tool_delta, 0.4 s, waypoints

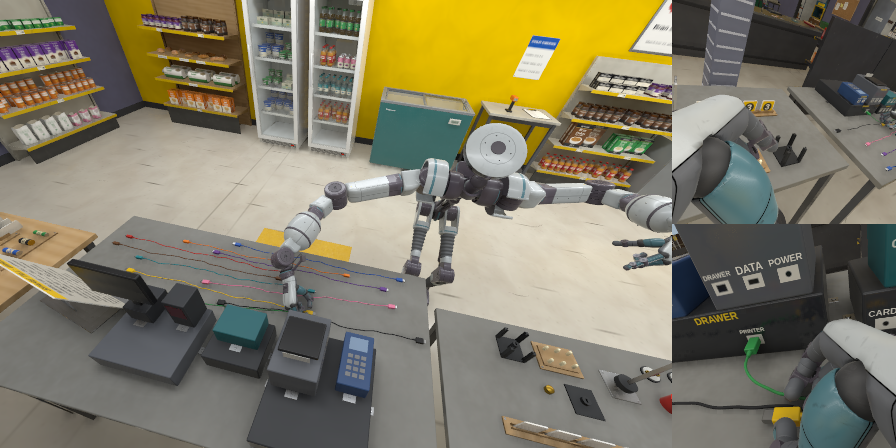R -26 1001 553, 68 70 -22, -31 0 -95, 10, tips 24 37 133, 26 80 135, 9 54 93. L 1190 669 669, -68 64 35, 44 -2 90, 85, tips 21 14 152, 22 -129 153, 8 -54 93. Base. Camera 1013, 6 67 74, 100 -9 0

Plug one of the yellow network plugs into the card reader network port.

R495488505500500500501t499500500i500501500m500500500 L500500500500499500499t500499500i500500500m500499500 B500500500
